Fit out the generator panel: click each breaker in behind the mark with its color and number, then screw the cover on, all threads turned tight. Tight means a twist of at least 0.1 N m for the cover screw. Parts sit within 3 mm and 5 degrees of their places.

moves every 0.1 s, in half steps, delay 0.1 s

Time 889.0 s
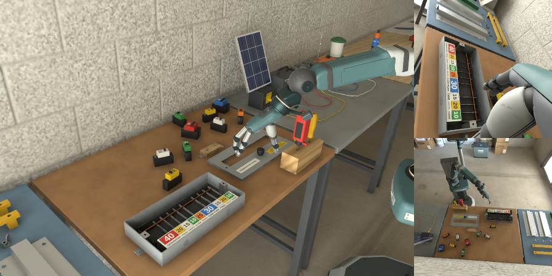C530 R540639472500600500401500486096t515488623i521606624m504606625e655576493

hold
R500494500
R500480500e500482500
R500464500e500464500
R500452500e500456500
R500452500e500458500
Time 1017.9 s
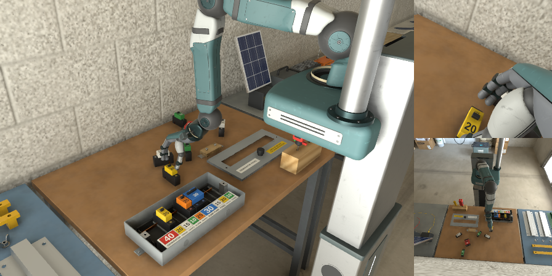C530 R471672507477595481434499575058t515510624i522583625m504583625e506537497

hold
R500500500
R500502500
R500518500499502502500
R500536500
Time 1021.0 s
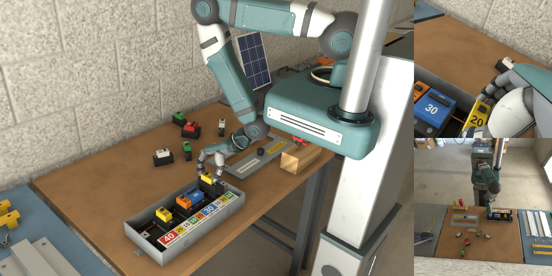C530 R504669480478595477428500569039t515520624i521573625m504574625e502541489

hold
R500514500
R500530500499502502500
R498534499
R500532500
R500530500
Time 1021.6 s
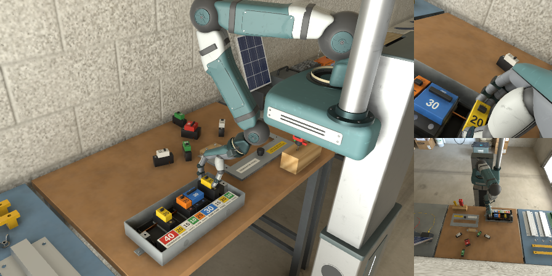C530 R504674480477595477428500570039t515520624i521573625m504574625e502546489

R500528500
R500526500
R502530501
R500530500
R500526500
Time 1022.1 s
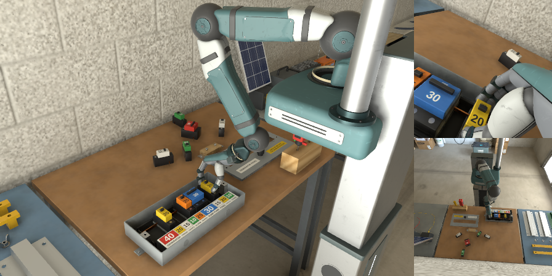C530 R504678480476594477429499570039t516520624i521573625m504574624e501551489

R500514500
R500502500
R500494500
R500490500
R500490500
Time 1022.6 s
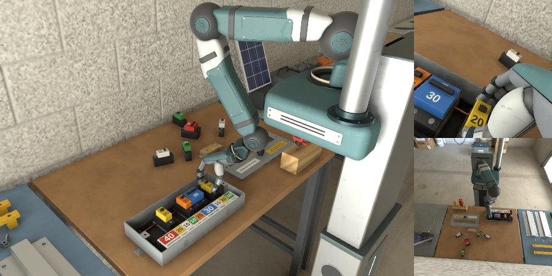C530 R504678480477595477428499570039t516519624i521573625m504574624e501550489

hold
hold
R500496500t504541485i500475492m501487496
R502500501t503535489i500479494m500489497
Rt501512498i500493499m500496499
Rt499499500i499501500m500501500
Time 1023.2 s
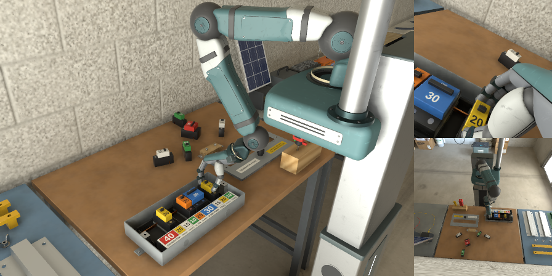C530 R504678481477595477429499570039t516519624i522573625m504573625e502550489

Rt499497500i499504500m500504500
Rt500495500i499505500m500505500
Rt500492500i500509500m500509500
Rt500494500i500506500m500505500
Rt500498500
R500496500
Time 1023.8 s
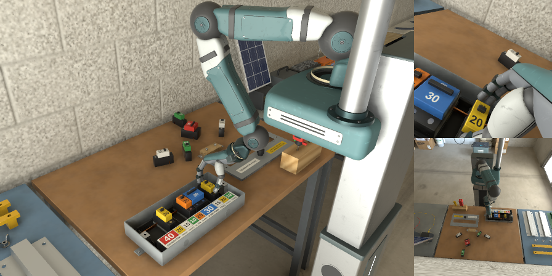C530 R504677481477595477429499570054t516511624i521581625m504581625e502550489

R499468502
R502442509500504500500i500501500m500501500
R508446542500516500500
R513466581500528500500
R515486611499538502500
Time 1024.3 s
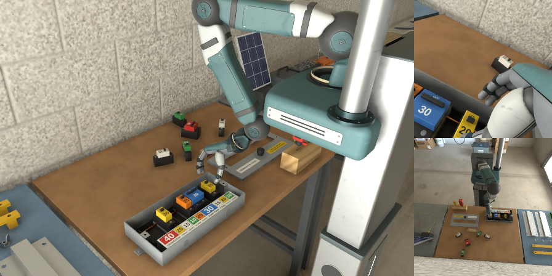C530 R504668484476595478432499573057t516511624i521583625m504583625e504540493

R518498627499542502500
R521502632500540500500
R522502634500538500500
R524502635500536500500
R524502635500532500500
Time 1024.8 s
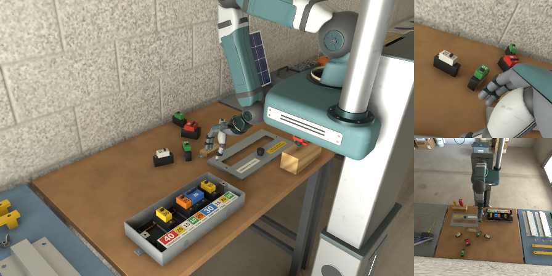C530 R508667513469594486459500591057t515511624i521583625m504583625e520534516

R524502635502530501500
R524502635501528502500
R524502635501526502500
R522502634500522500500
R523502632500520500500
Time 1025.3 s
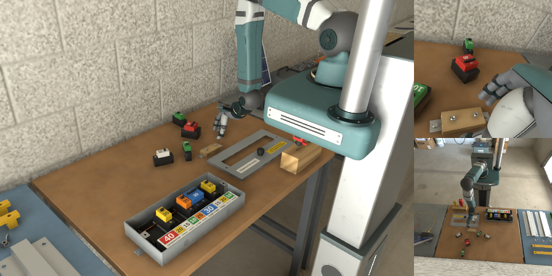C530 R513668553465593496489500599057t516511624i521583625m504583625e537532529

R525500633502520501500
R525500633502518501500
R522504628502516501500
R517516597502512501500
R513526562500508500500
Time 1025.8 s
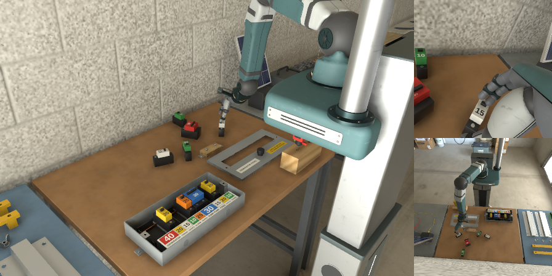C530 R519668589463593502506500600057t516511624i521583625m504583625e549536536

R508520530
hold
R502500499502500501500
hold
hold
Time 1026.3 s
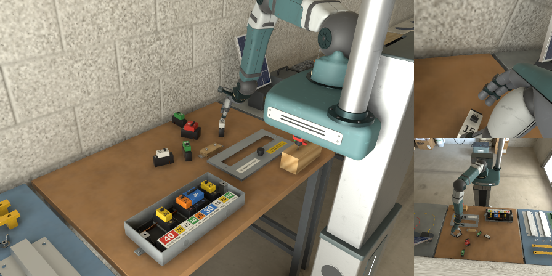C530 R520672597463593503509500600057t516511624i521583625m504583625e551542538

R498518499
R496536501
R498538501
R500530500t500505500i500495500m500495500
R501516498
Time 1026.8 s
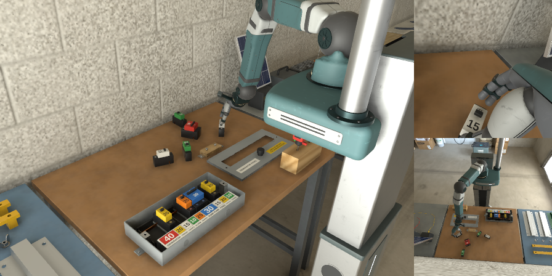C530 R520677597463593503509500600057t516511624i521583625m504583625e551547538

Rt500505500i500495500
Rt500504500i500495500m500496500
Rt499504500m500496500
Rt500503500m500499500
Rt500513498i500492499m500497500
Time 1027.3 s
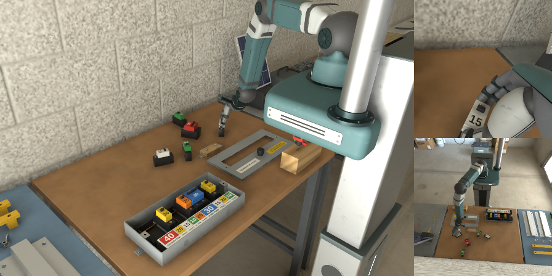C530 R520680597463593503509500600043t515517624i521575625m504576625e551549538

Rt502523495i500485497m500493499
R500494500t502527493i500482496m500491498
R500466500
R498436491500498500500t503528492i499480495m500489497
R492434456500494500500
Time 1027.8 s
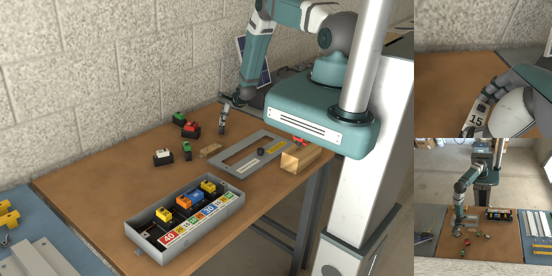C530 R520677597463593503509500600039t515520624i521574625m504575625e551547538

R487450419500492500500
R480466392500488500500
R477476376500484500500
R475482369498482499500
R475482369498482499500
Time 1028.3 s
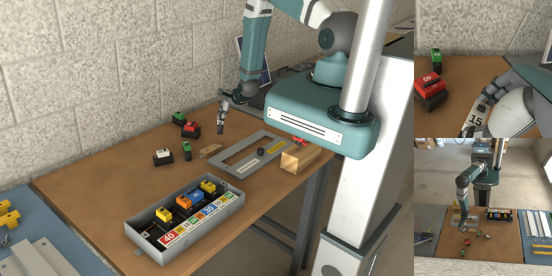C530 R516664575463593501500499600039t516520624i520574625m504574625e545530533

R475482369500480500500
R473484367500478500500
R473484367498476499500
R473482367498474499500
R471482366500470500500
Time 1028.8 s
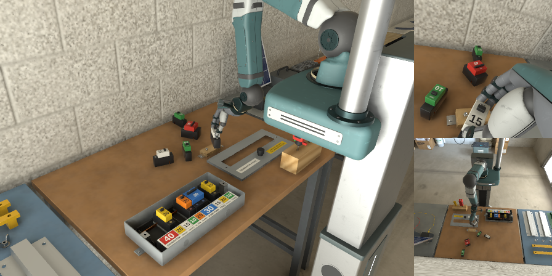C530 R511660540464593493481500598039t516520624i520574625m504574625e533524524

R471482366500468500500
R473482367498466501500
R473482369498464501500
R471482366500460500500
R473486367500458500500
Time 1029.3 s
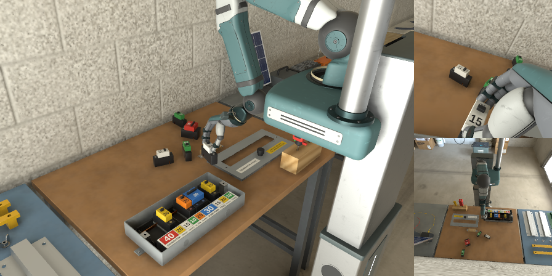C530 R504654501469593482450500586039t516520624i520574625m504574625e516523506

R476498378498462501500
R477514395498466501500
R485538433498478499500
R494556471
R498540493499498502500
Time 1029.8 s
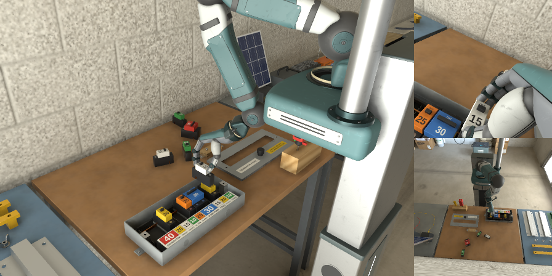C530 R500658476475593474428500569039t516520624i520574625m504574625e503528484

R500514500
R500502500500500500500
Rt501528492
hold
R500500500
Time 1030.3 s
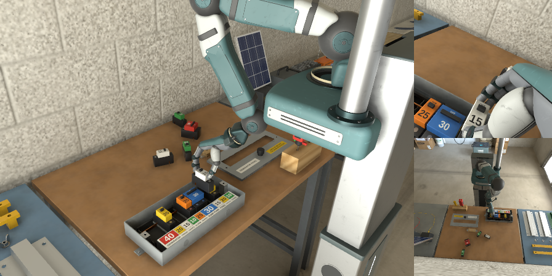C530 R500662476475593474427500569039t515520624i520574625m504574625e501534484

R500514500
R500530500
R500546500
R500556500
R502550501
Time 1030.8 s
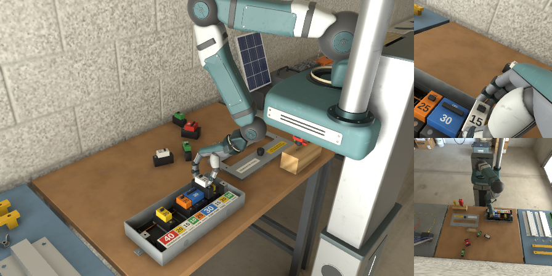C530 R500668476475593473427500569039t515520624i520574625m504574625e500540484

R502536501
R499526502
R500526500
R500526500
R502530501
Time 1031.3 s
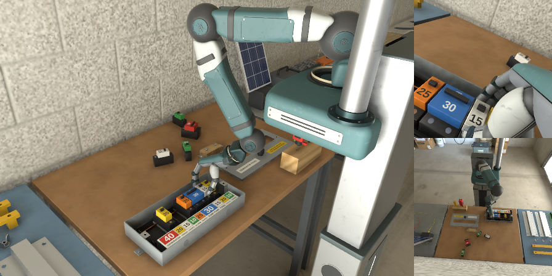C530 R500678476474593473427499569039t516520624i521574625m504574625e500550484

R501530502
R502526501
R502514501
R502502501
R500494500
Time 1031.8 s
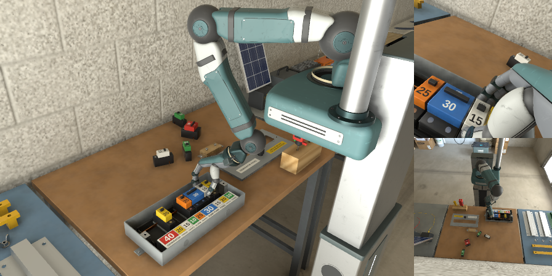C530 R499678476474593474427499569039t517519624i521573625m504573624e500551484

R502490501
R502490501t502530492
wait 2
R502496501t504541484i500473491m501486495
R502498501t503535489i500477494m500488497
R502498501t501512498i500492499m500496499
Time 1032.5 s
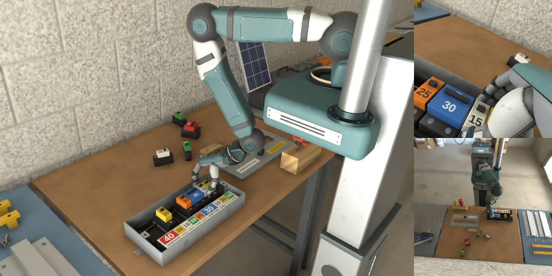C530 R499677476475593474427500569039t516519624i521573625m504574625e500550484

Rt500499500i499501500m500501500
Rt499497500i499504500m500504500
Rt499495500i499505500m500505500
Rt499491499i500509499m500509500
R500500500t500494500i501506500m500505500
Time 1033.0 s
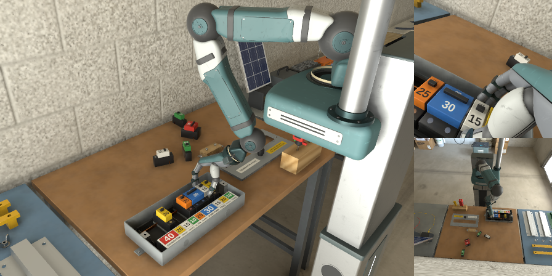C530 R500677476475593474427500569048t515515625i520578626m504578625e500550484

Rt500497500i501503500
R500496500t500501500
R503472505
R510446516500506500500
R527444548500520500500
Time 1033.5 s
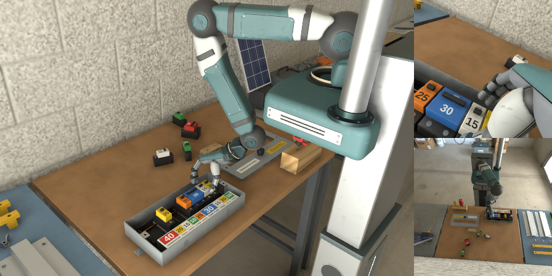C530 R500673477475593474428500569056t515511624i521582625m504582625e500547484

R547456581500532500500
R559462601500542500500
R563462609500546500500
R565462611500546500500
R563462609501544498500
